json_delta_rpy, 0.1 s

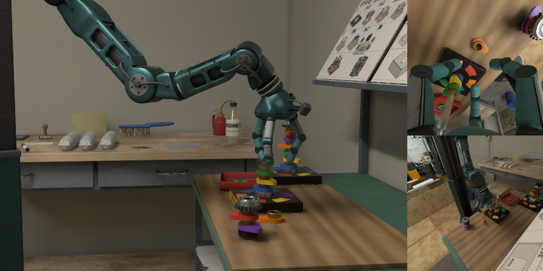R 466 -410 1041, 0 0 -100, -93 36 0, 57, tips 0 -37 152, 32 18 152, -32 18 152. Base. Camera -276 -1417 1250, 48 87 -13, 88 -48 0

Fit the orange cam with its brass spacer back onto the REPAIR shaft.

{"arm": {"position": {"x": -2.7, "y": -4.9, "z": -23.9}, "rotation": {"roll": 0.3, "pitch": -0.3, "yaw": 1.0}}}
